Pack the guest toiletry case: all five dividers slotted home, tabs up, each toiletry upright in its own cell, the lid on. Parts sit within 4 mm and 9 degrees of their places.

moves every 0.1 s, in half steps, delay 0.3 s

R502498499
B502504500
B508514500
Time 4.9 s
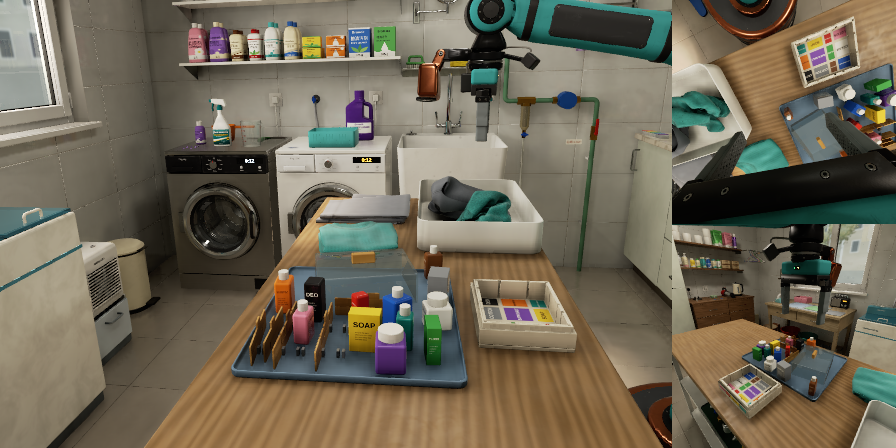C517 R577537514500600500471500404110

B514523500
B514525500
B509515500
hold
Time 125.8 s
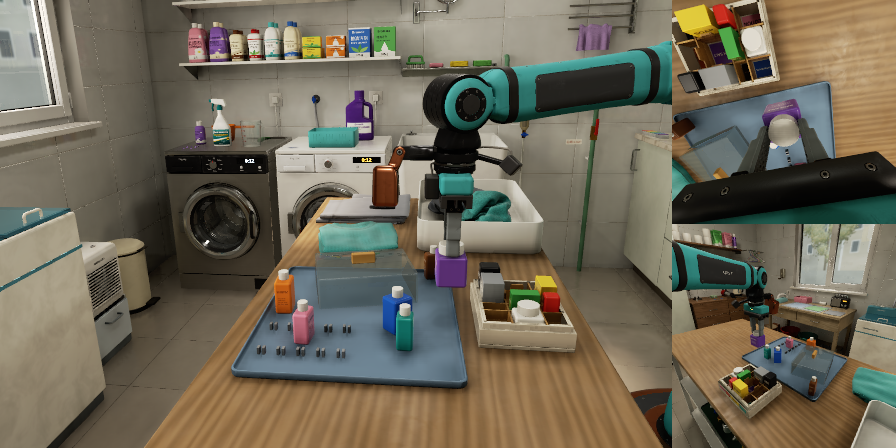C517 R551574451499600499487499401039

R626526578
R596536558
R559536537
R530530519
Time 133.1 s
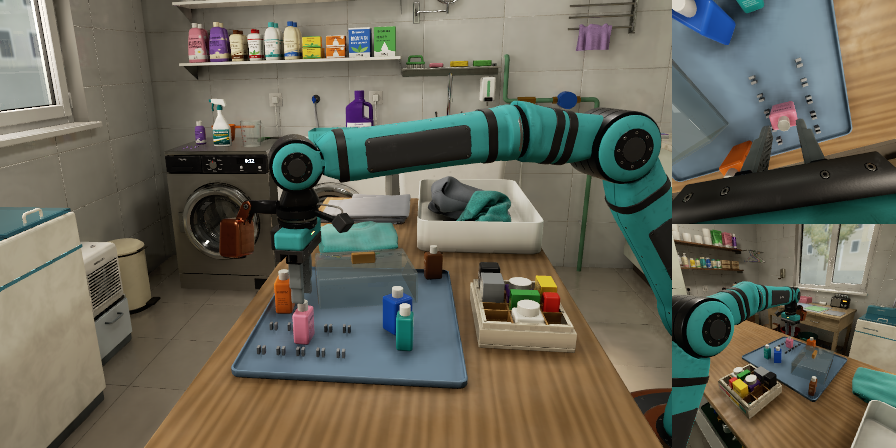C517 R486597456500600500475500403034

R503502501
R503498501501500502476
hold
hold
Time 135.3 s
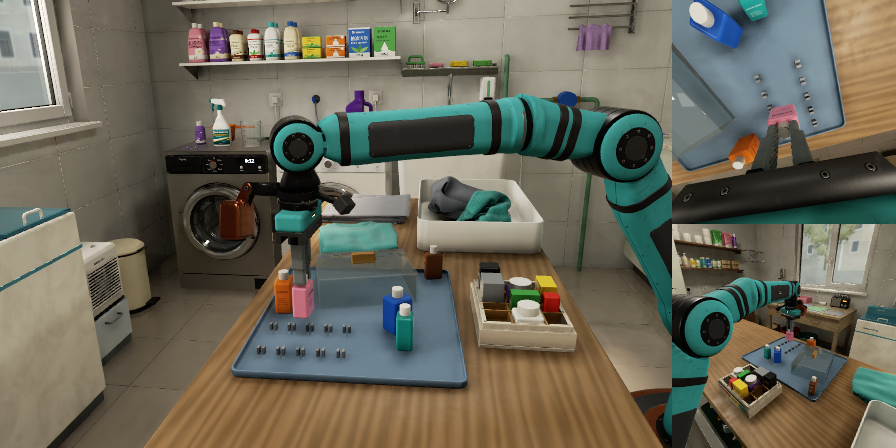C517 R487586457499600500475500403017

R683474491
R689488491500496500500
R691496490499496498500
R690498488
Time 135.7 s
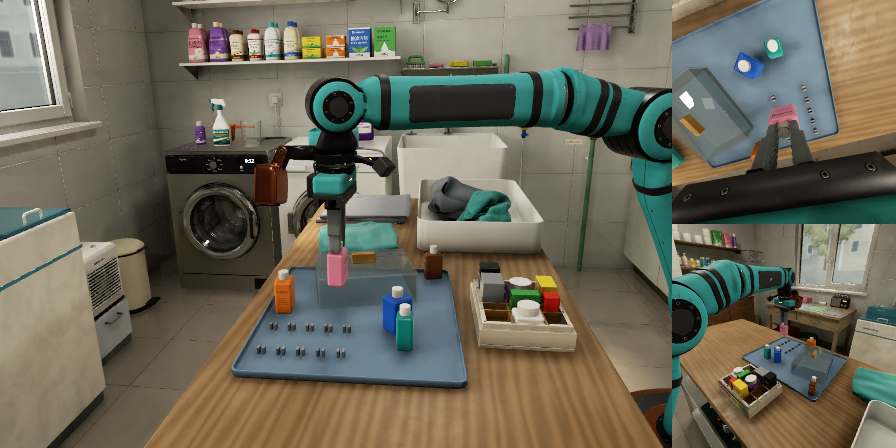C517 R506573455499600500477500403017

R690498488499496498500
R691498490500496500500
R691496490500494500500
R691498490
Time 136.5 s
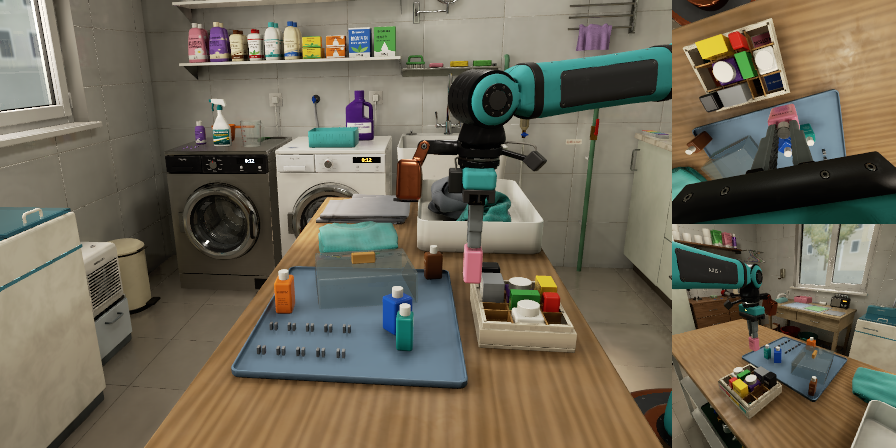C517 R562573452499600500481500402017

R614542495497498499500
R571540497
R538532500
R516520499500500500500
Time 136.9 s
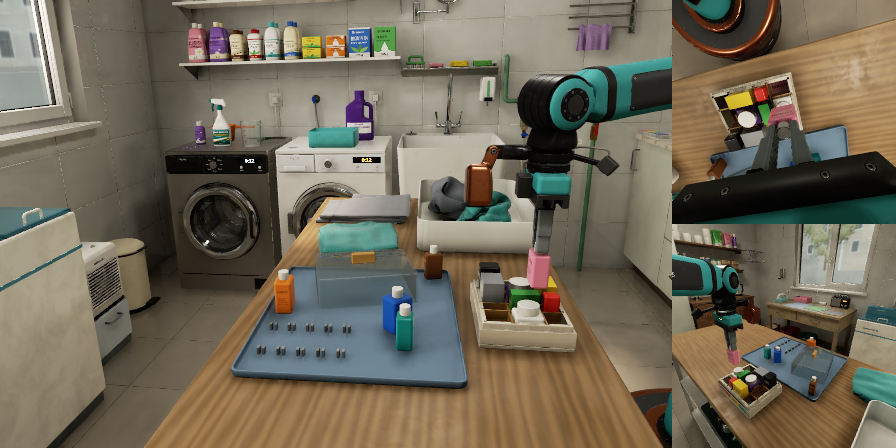C517 R588576451499600500482500402017

R508510499
hold
hold
hold
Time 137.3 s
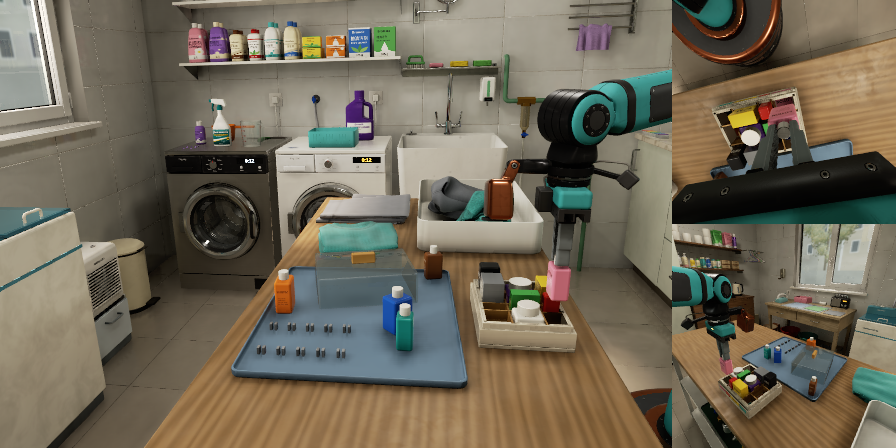C517 R594581451500600500483500401017

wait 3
R502498499
hold
hold
R502510499
R502524499
R502538499
R502548499
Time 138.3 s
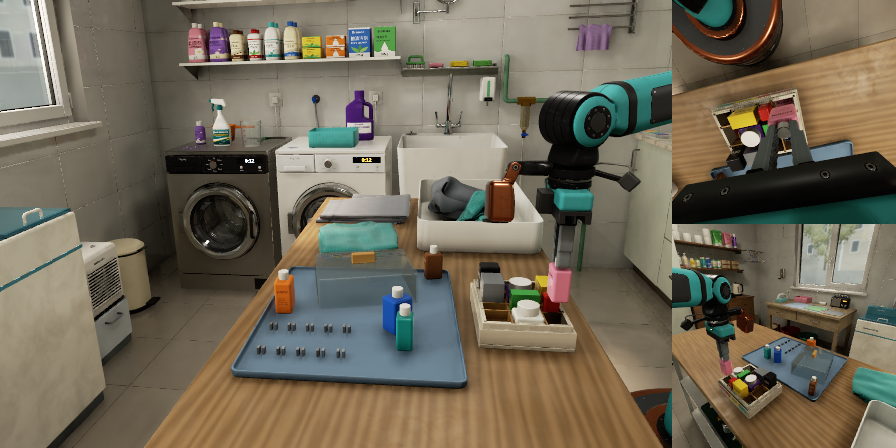C517 R594581450500600500483500401017

R502548499
R502548499
R502544499
R500540500
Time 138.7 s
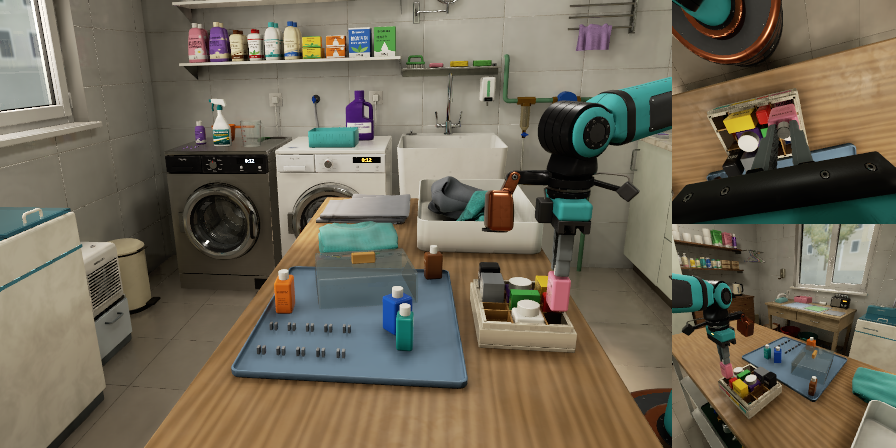C517 R594586450500600500483500401017

R503538501
R503536501
R503532501
R502528499
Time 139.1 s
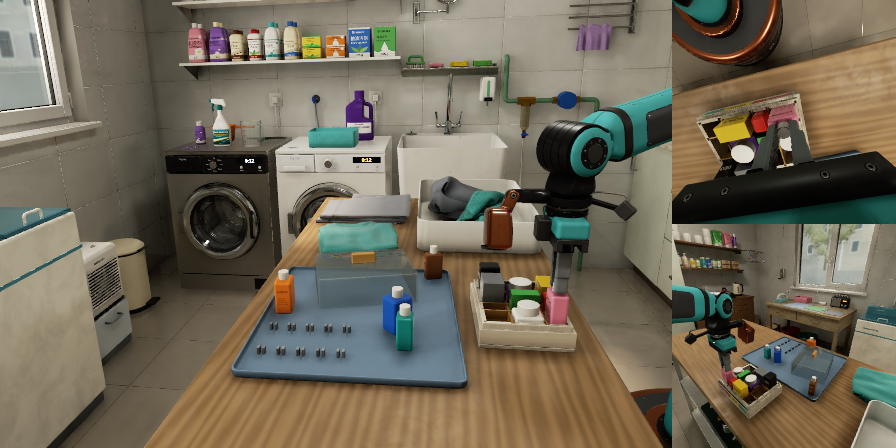C517 R594594450500600500483500401017

R500518500
hold
hold
hold
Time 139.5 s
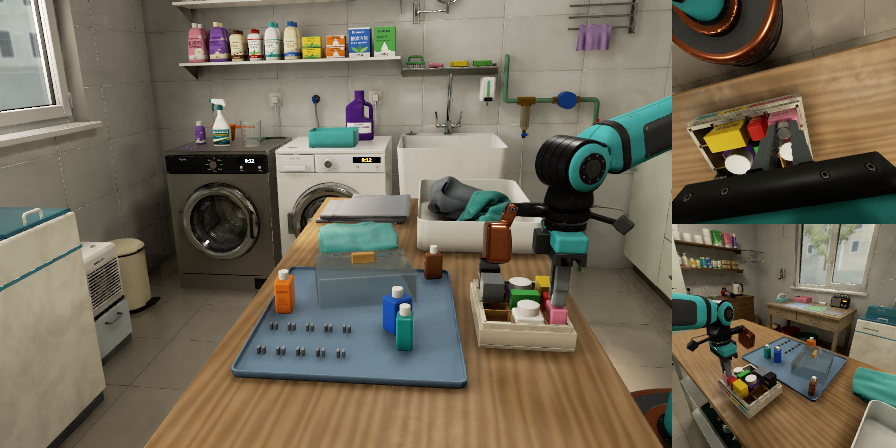C517 R594599450500600500483500401017

R503498501
hold
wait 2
R502498499500500500510
hold
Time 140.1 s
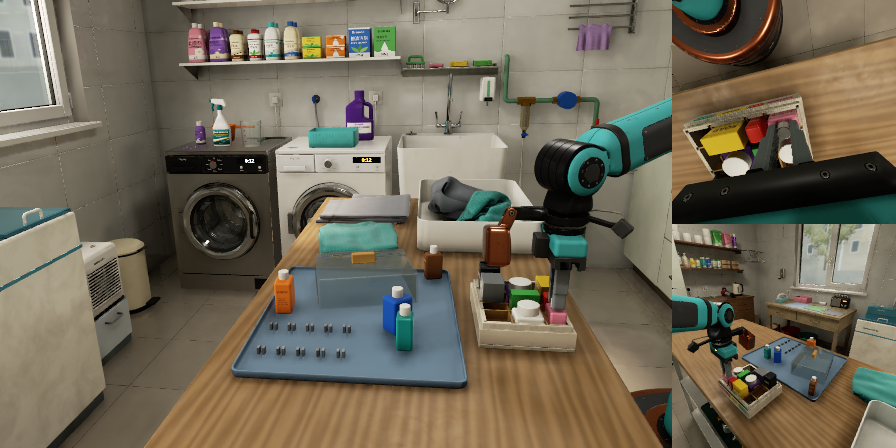C517 R594600450500600500483500401017

hold
hold
R503492501
R502480499
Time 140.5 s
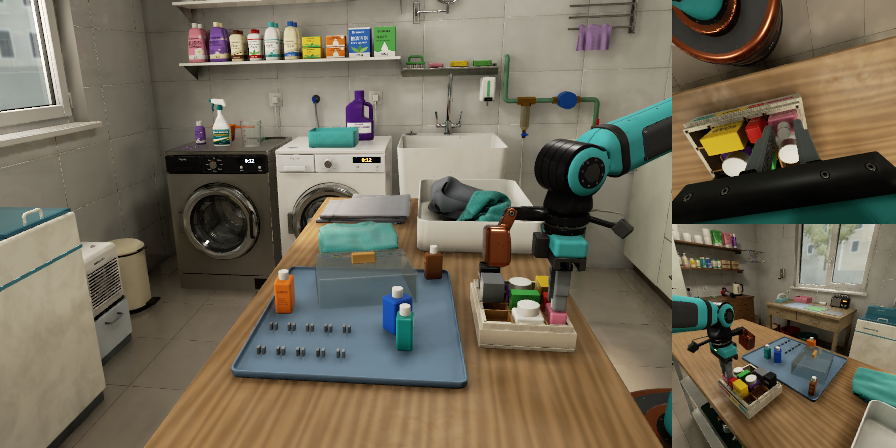C517 R594600450500600500483500401027

R498460507500502500500
R490436520500506500500
R476424548500518500500
R454430589500540500500
R435448626500562500503
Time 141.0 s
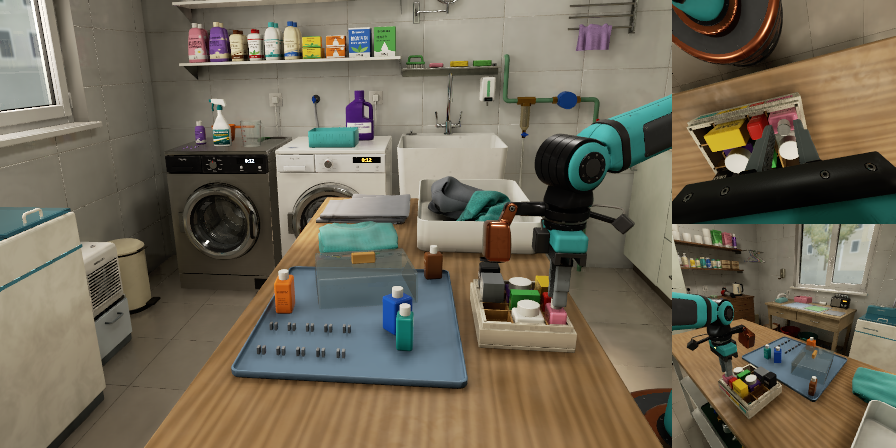C517 R594597450500600500482500402027

R422468651500580500500
R416484664500590500500
R415492666502594499500
R414496669502596499500
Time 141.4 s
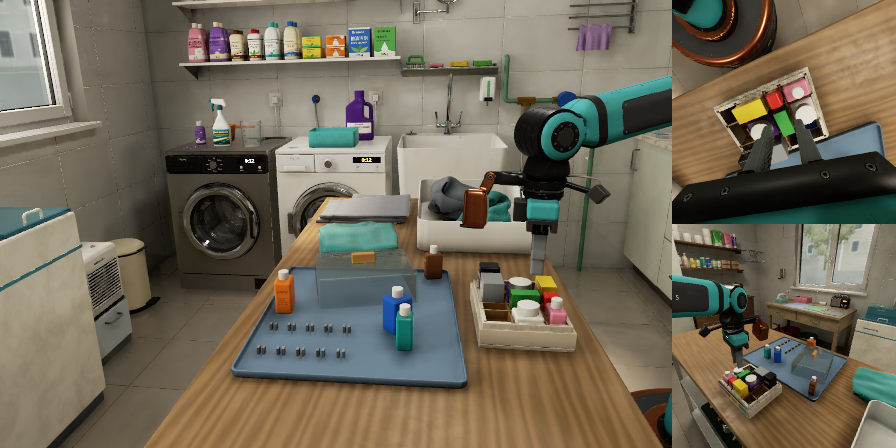C517 R587587463500600499463499407030

R414498669502596499500
R414502669503596501500
R413508667503594501500
R420516656502584499500
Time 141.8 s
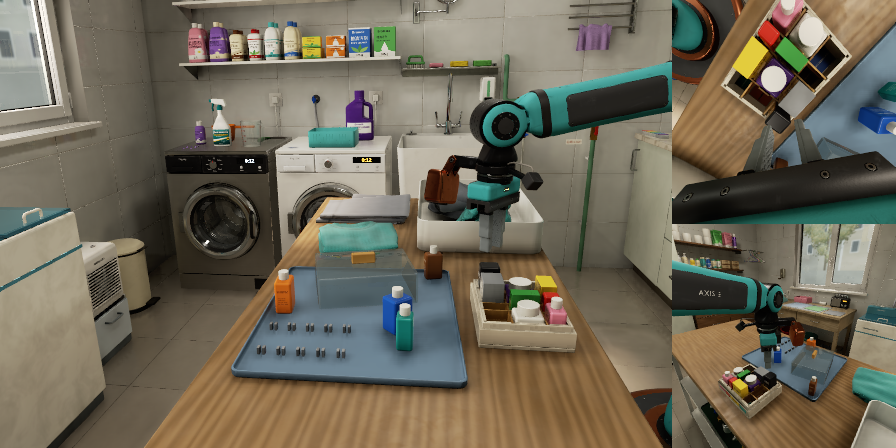C517 R574586487500600499424499435030

R433524633502564499500
R451530599502542499500
R471530563
R484522533
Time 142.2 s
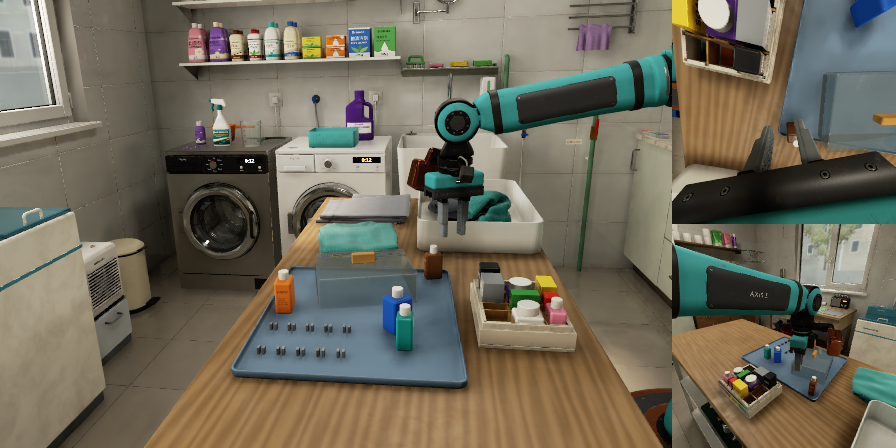C517 R560587511500600499403500477030

R494514515503504501500
hold
hold
hold
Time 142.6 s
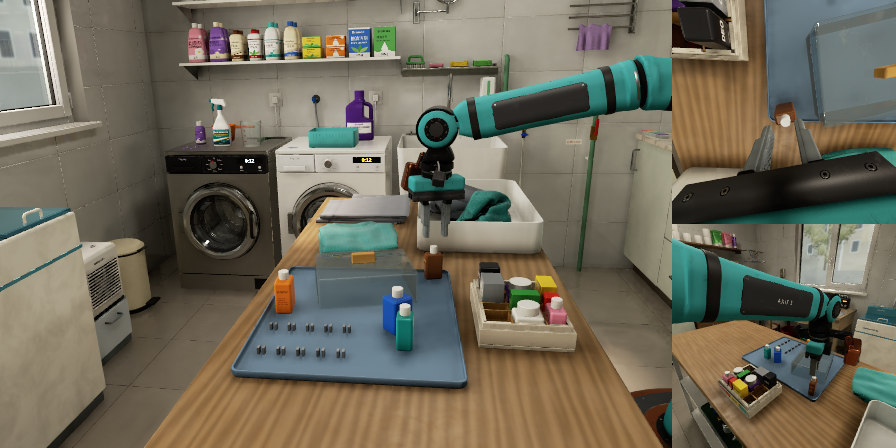C517 R555592521500600499400500490030

hold
R500514500
R500530500
R500544500
R502546499
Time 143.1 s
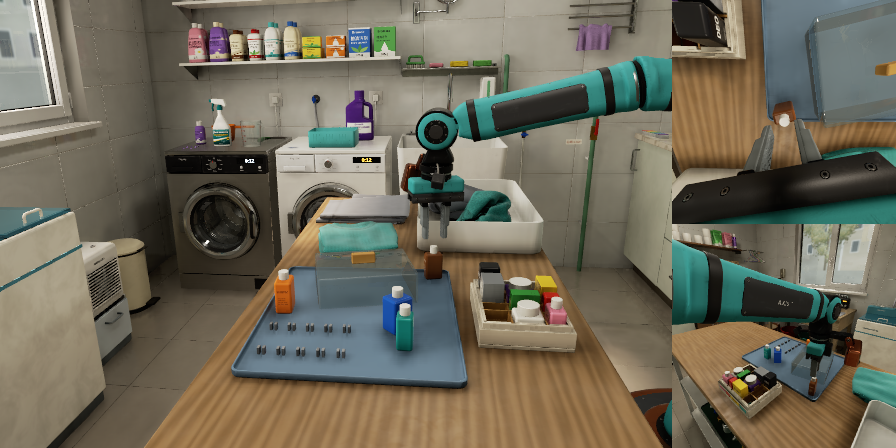C517 R555592522500600500400500491030

R502534499
hold
hold
R502500499500500500479
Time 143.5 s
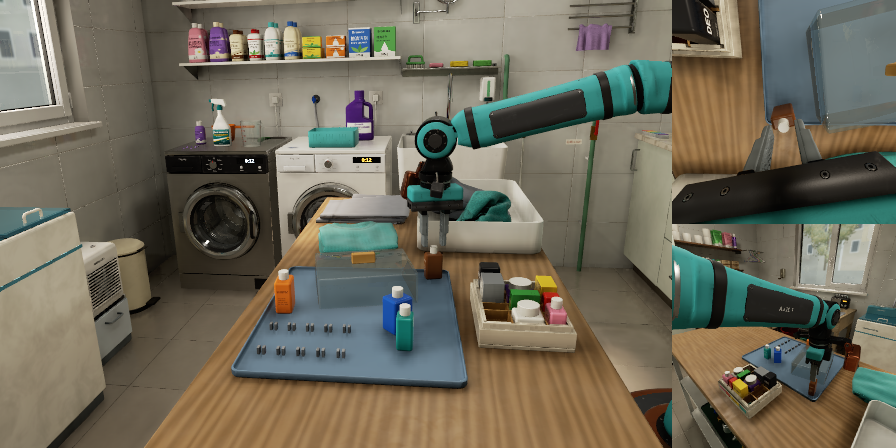C517 R555598522500600500400500491030

hold
hold
hold
hold
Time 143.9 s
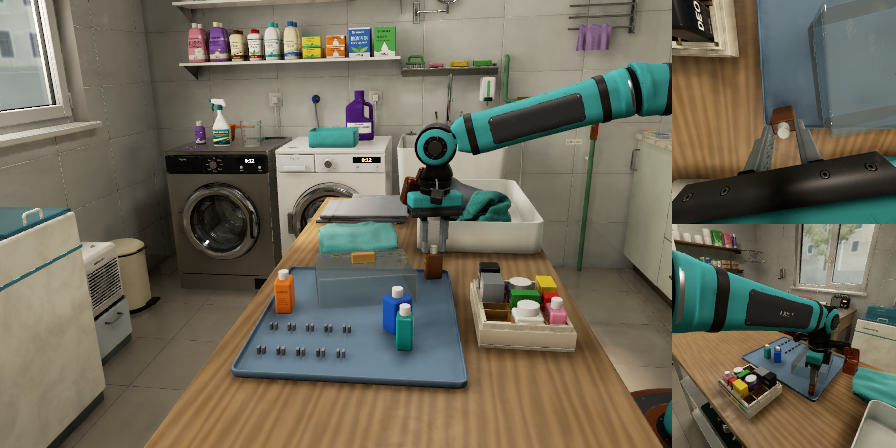C517 R555600522500600500400500491020

hold
R502484499
R502468499
R502436499
R501408497
R504376492
R509360476500502500500
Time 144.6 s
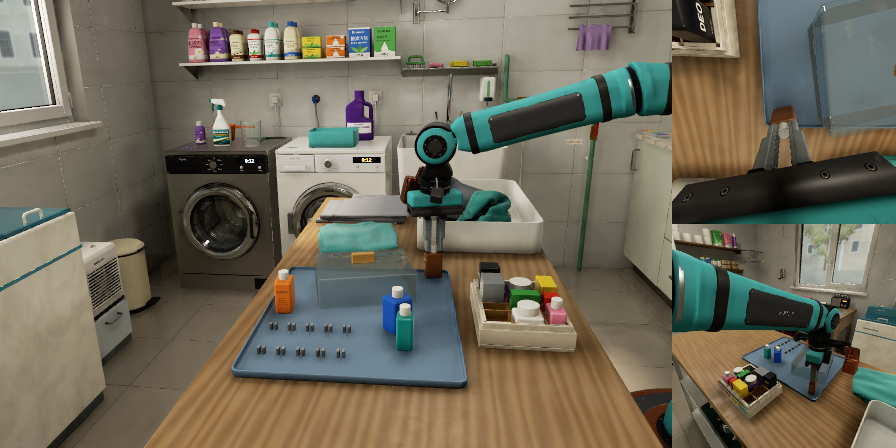C517 R555599522500600500400500491015

R522376435500508500500
R535408391500514500500
R546446356500518500500
R550472335498522501500
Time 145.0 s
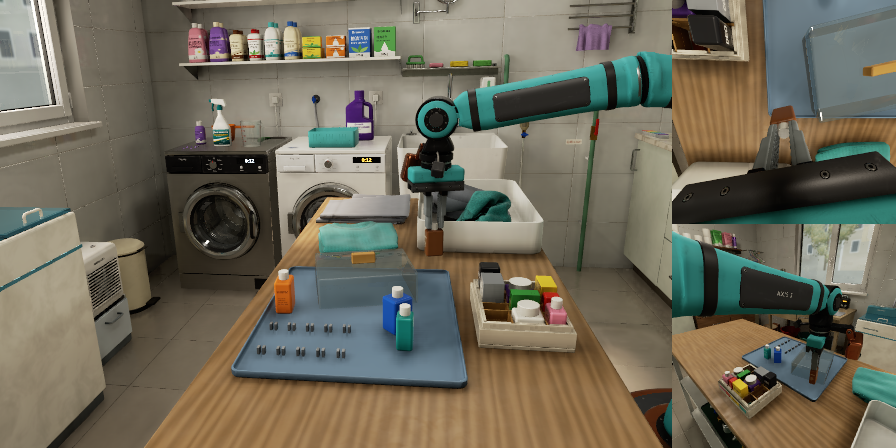C517 R555584521500600500400500491015

R553488328497524499500
R553498328497524499500
R554506330497524499500
R551516339498522501500
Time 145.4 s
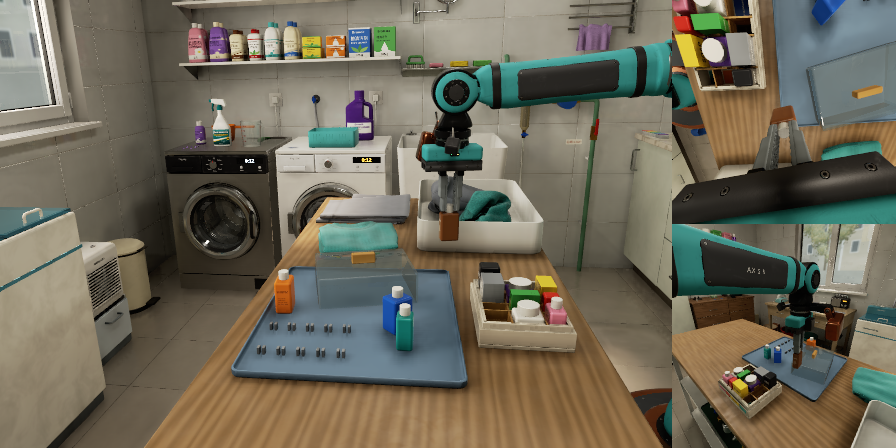C517 R560572503499600501400499499015

R543526365498518501500
R533536398
R520536436
R512530466
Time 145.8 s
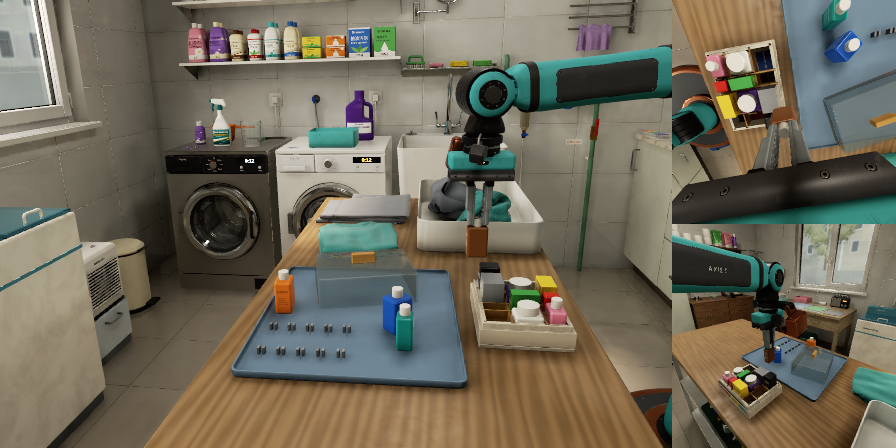C517 R568573477500600501401500511015

R506518487
hold
hold
hold
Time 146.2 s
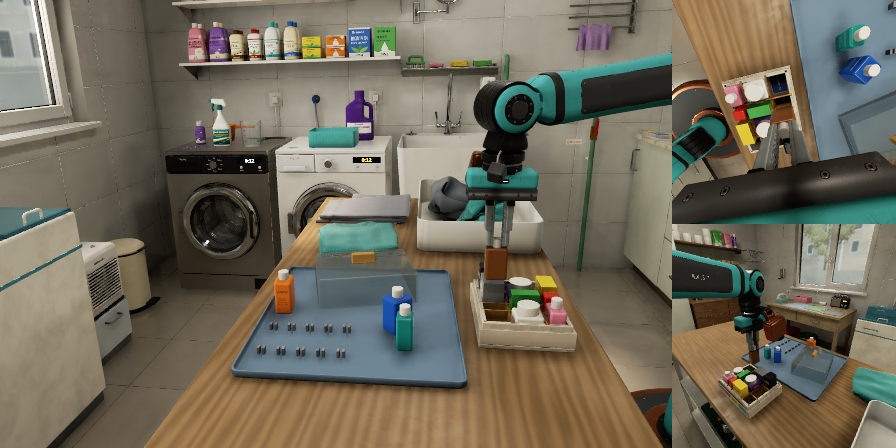C517 R572578464500600500401500516015

hold
R503512501
R503526501500502500500
R503542501
R503552501
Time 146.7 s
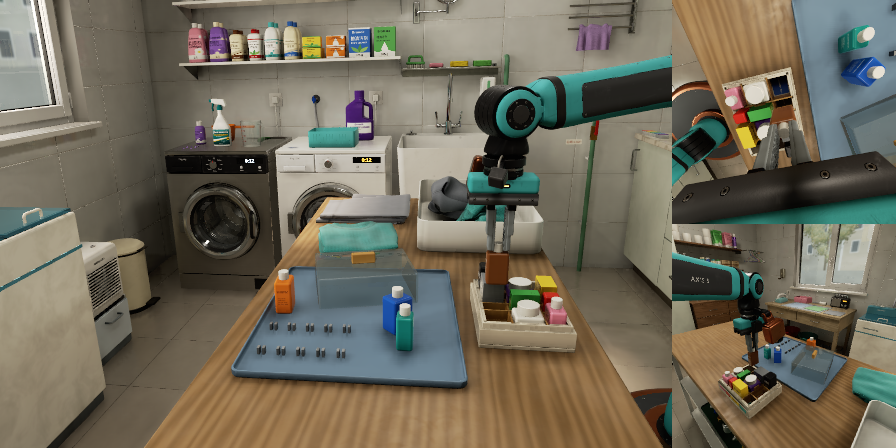C517 R572579464500600500401500516015

R503554501
R503552501
R502546499
R502544499
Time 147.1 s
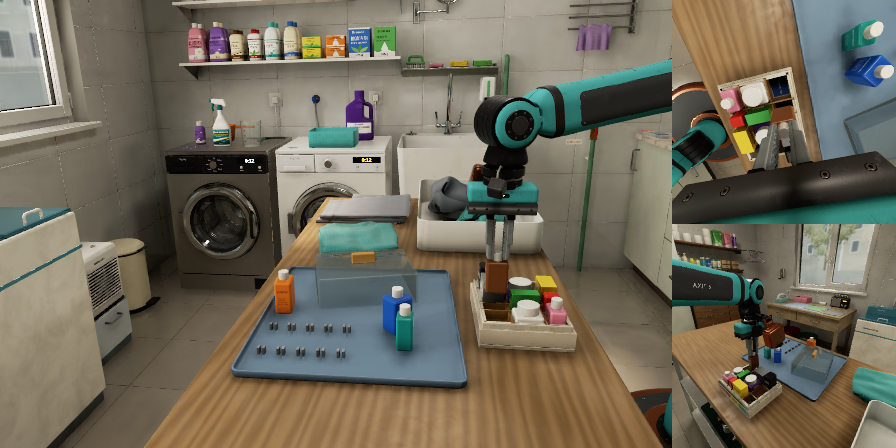C517 R572584464500600500401500517015

R502542499
R503540501
R503536501
R503530501
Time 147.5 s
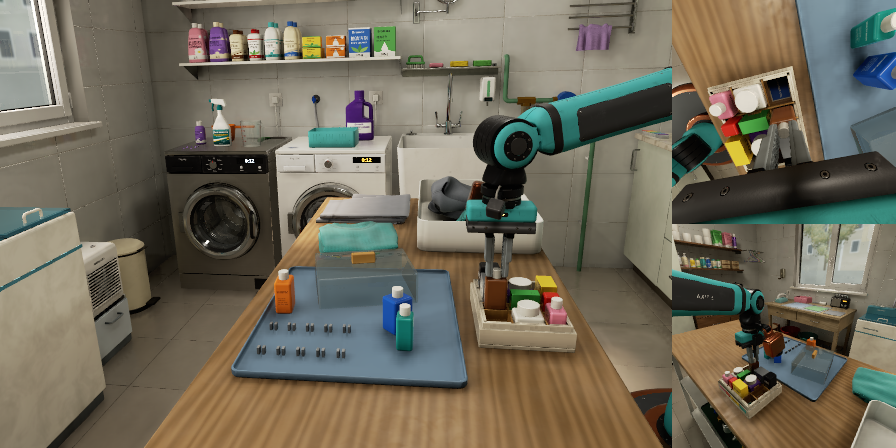C517 R572592464500600500401500517015

hold
hold
hold
hold
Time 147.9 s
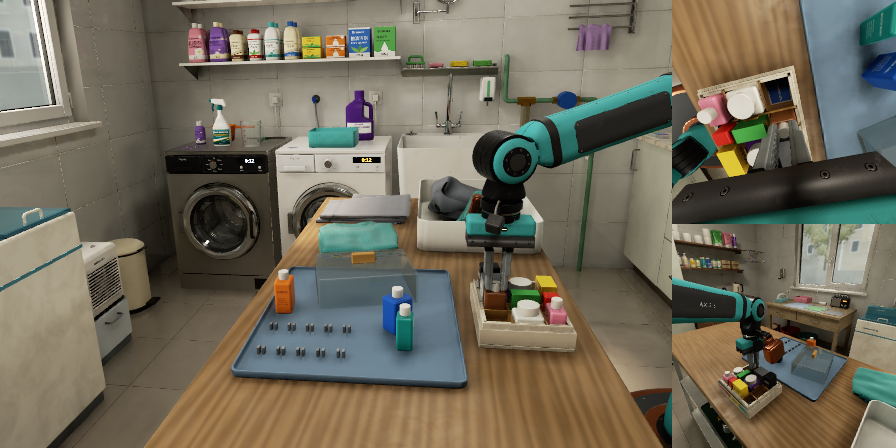C517 R572598464500600500401500517015

R503500501500500500510
hold
hold
hold
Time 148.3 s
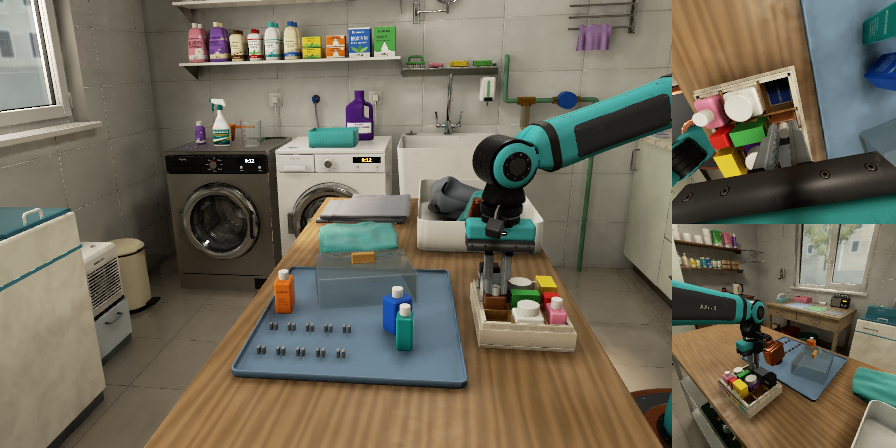C517 R572600464500600500401500517015

R502496499
R502484499
R499468498
R490446495
R471430489500502500505
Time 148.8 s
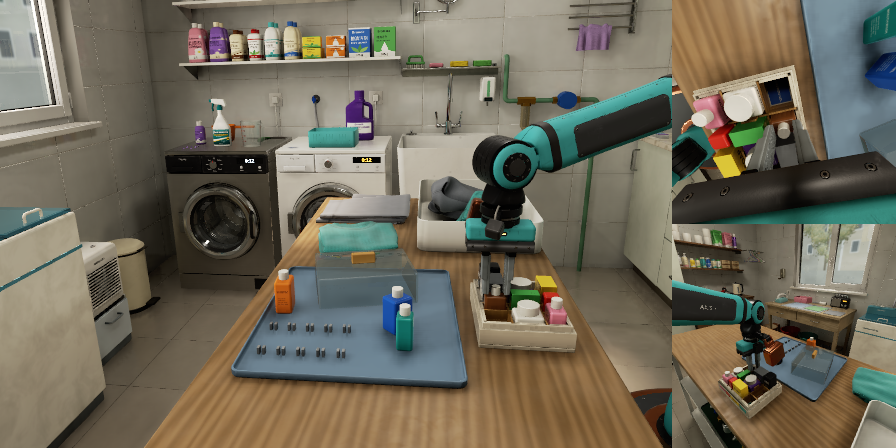C517 R572600464500600500401500517025

R434428474
R396440461500504500503
R366460448500504500500
R350480443500506500500
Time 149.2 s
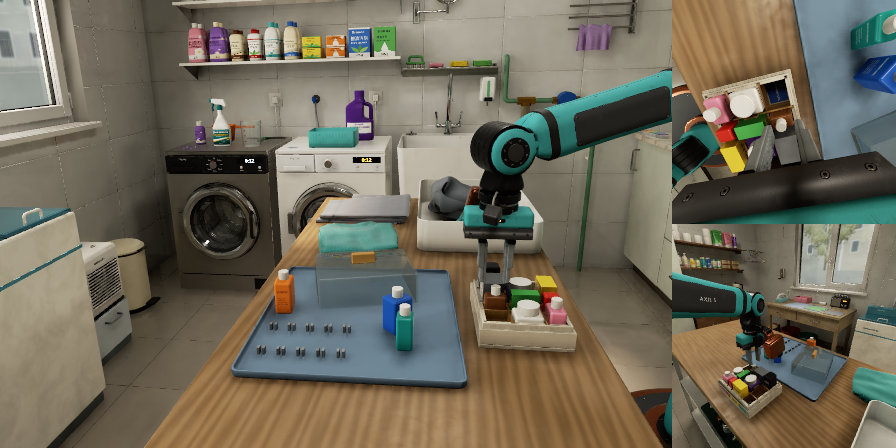C517 R570592463500600500402500518030

R347496440
R354508444498506501500
R378520453
R408528466
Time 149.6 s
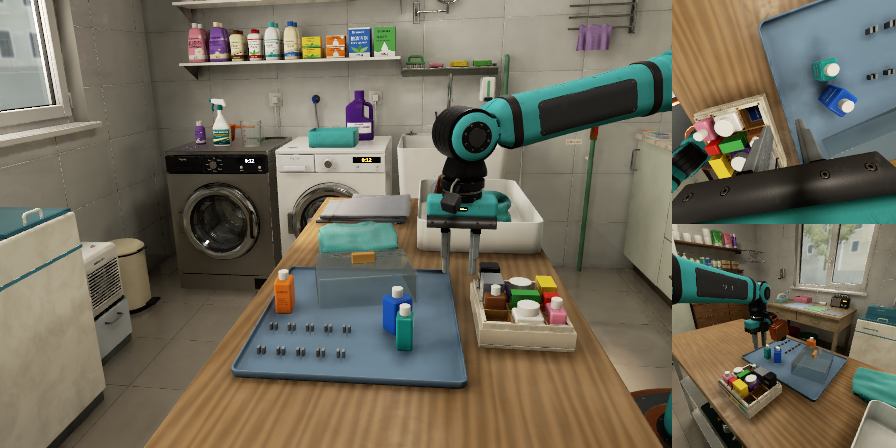C517 R551586456500600500402500520032

R444528479
R471524489
R488514496
hold
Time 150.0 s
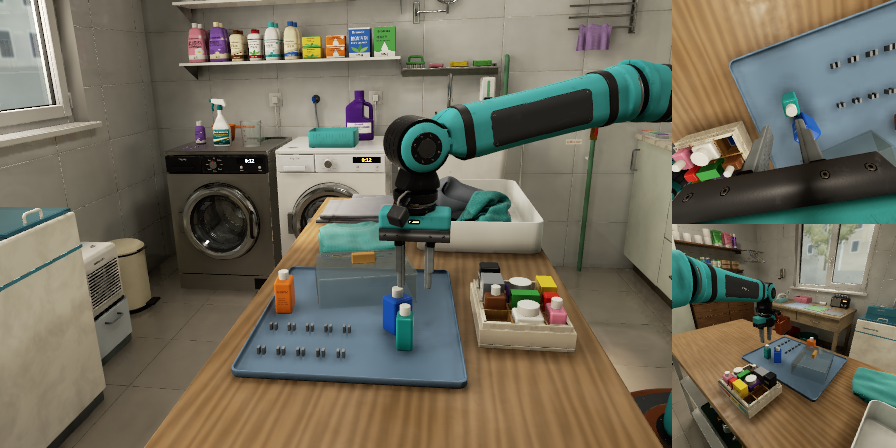C517 R533590448501600500402501522032

hold
hold
hold
R503512501500498500500
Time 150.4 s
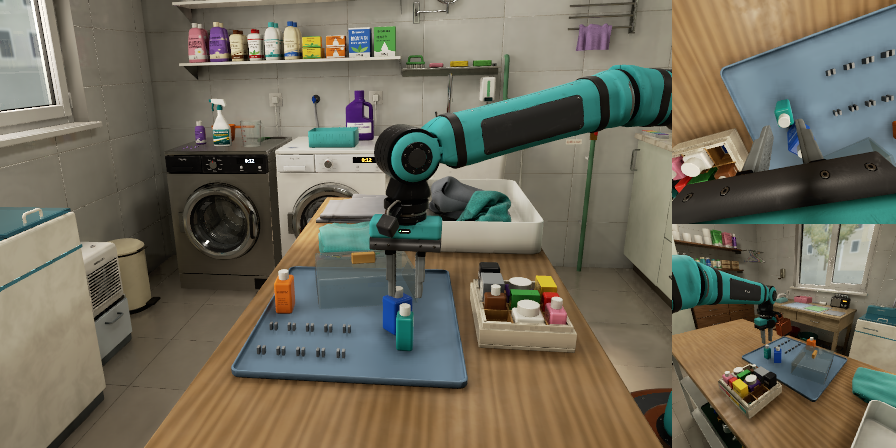C517 R530592447500600500402500522032

R503528501500494500500
R503542501
R503544501
R503530501501498502500
hold
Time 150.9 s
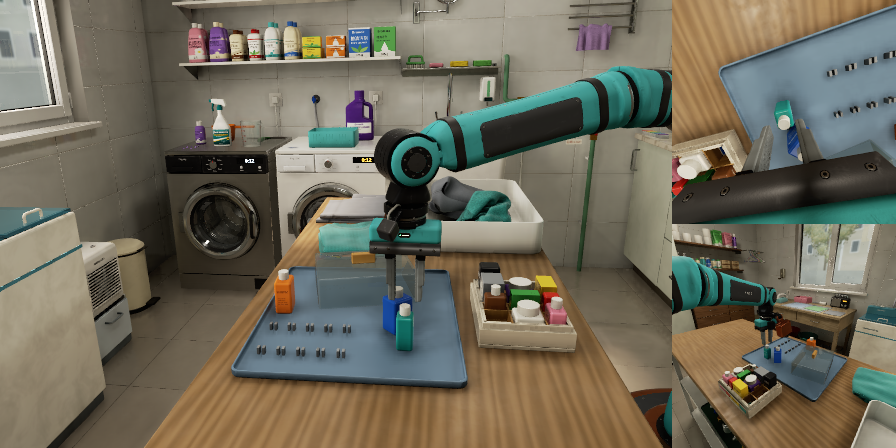C517 R530595447500600500402500520032

hold
R503500501500500500478
hold
hold
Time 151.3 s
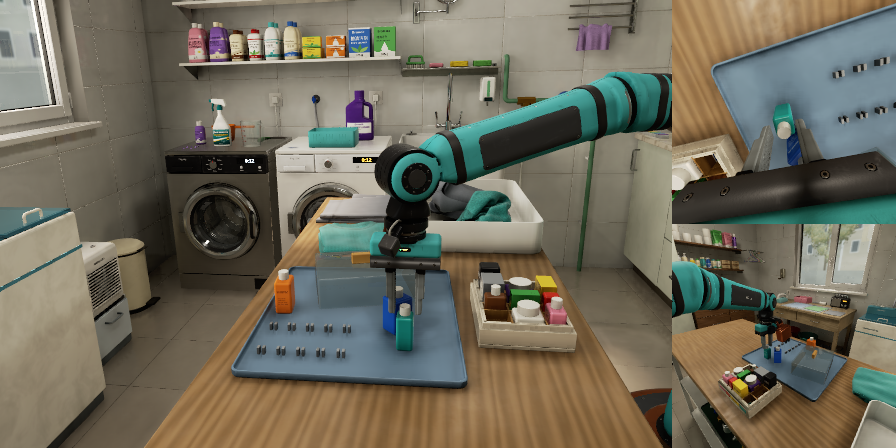C517 R530600447500600500402500519032

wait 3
R503482501
R503464501
R503430501
R505398502
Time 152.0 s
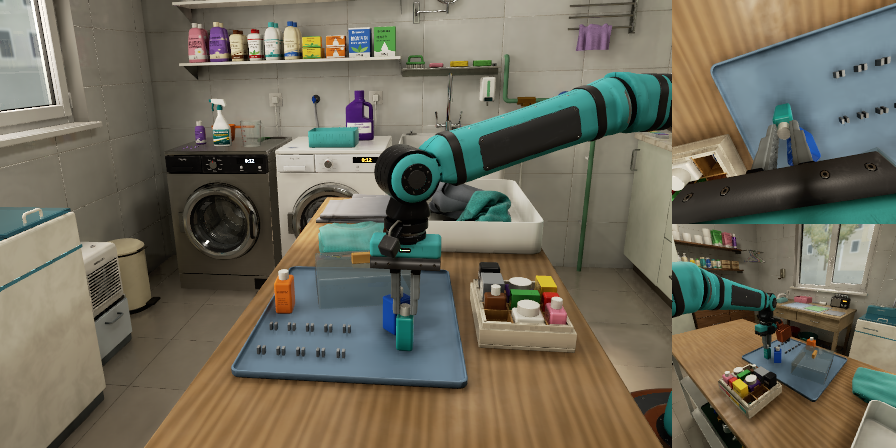C517 R530600447500600500402500519017

R517370507
R536358517
R576380537
R615414560
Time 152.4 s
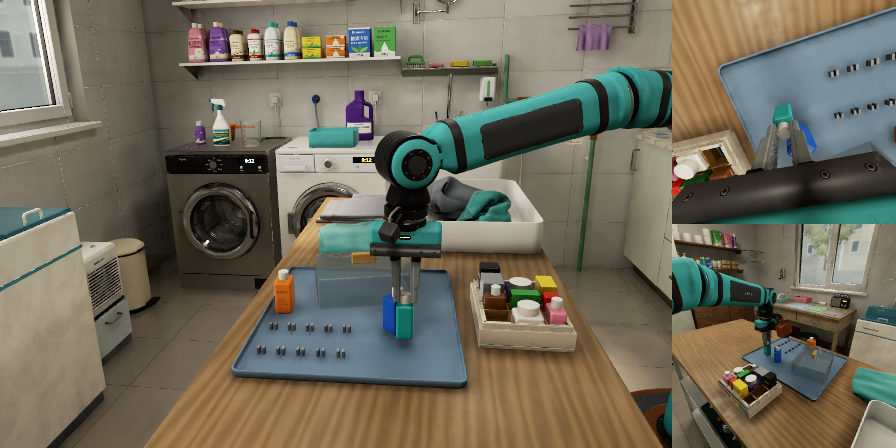C517 R530593447500600500402500519017

R648450574500498500500
R663474582
R668488584
R671496586
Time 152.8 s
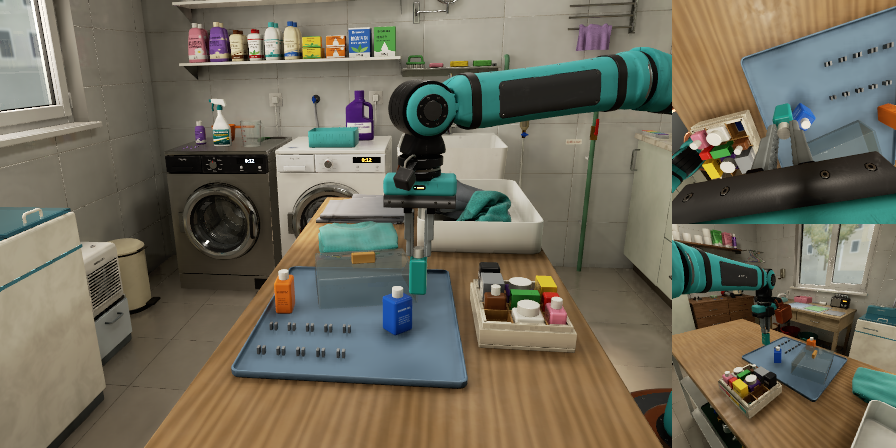C517 R538574451500600500402500519017

R671498586502498499500
R671500586
R668506584
R661516581500498500500
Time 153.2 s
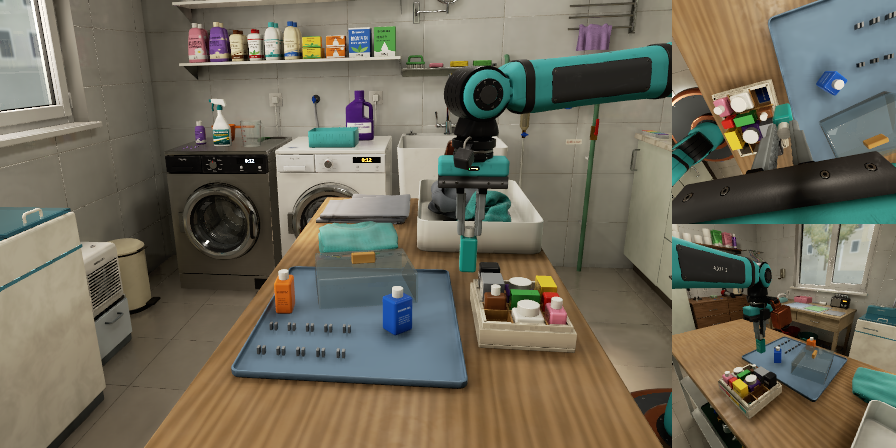C517 R562571464499600499402500518017

R635530568
R602540552
R562540532
R532532514
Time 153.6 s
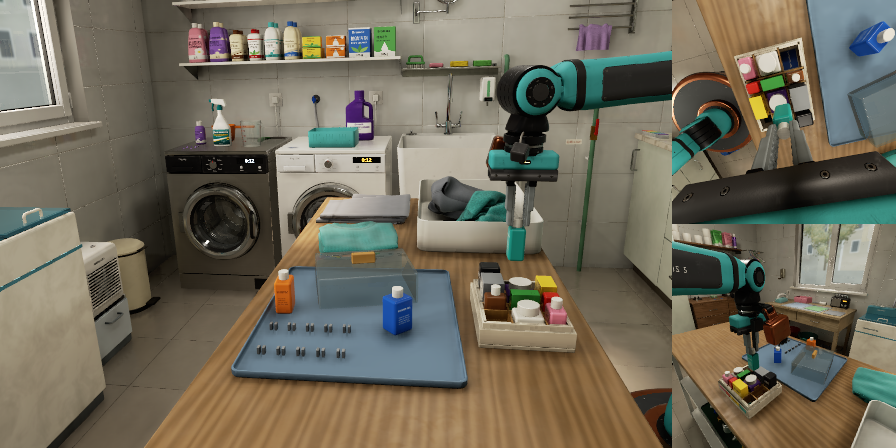C517 R587572477499600500402499518017

R515520506
hold
hold
hold
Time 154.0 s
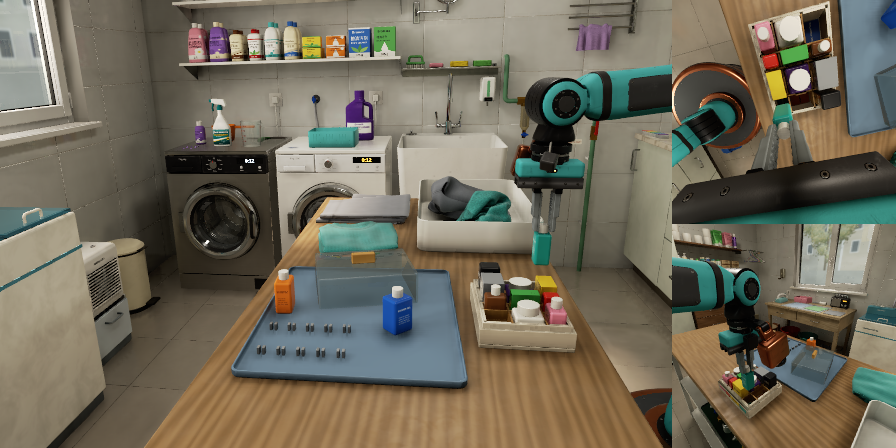C517 R599578483499600499401499517017

hold
R500510500
R500524500
R500540500
R502550499500498500500
